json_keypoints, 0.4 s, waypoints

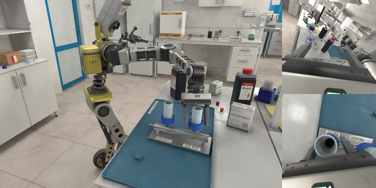R 204 -766 111, -20 -41 -89, -91 41 2, 73. L 363 104 325, 34 -94 -7, -87 -34 35, 110. Camera -270 -1272 532, 37 83 -41, 91 -41 -1
{"right": {"points": [228.1, -716.3, 217.7, 246.1, -785.0, 110.5, 161.4, -746.9, 112.0]}, "left": {"points": [322.3, 217.1, 333.0, 305.9, 82.4, 347.1, 419.7, 126.5, 302.2]}}

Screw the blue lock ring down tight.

{"right": {"points": [204.0, -764.7, 236.4, 248.9, -776.9, 116.4, 158.5, -755.2, 116.4]}, "left": {"points": [322.1, 217.0, 333.0, 305.9, 82.2, 347.1, 419.5, 126.6, 302.1]}}
